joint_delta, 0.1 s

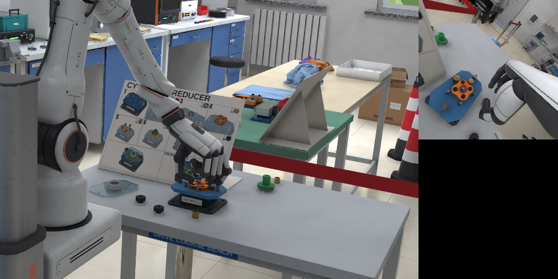R joints 8 6 133 -70 50 102, 475 -181 929, 0 0 -100, 19 -98 0, 20, tips 24 37 154, 24 95 157, 9 62 105, -14 57 94, -31 55 85. Torso joints 536. Base. Camera -1169 -852 1565, 89 36 -27, 39 -92 7

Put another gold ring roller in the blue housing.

R496528514490531580499t500500500i500500500m500500500r500500500l501501499 B500500500
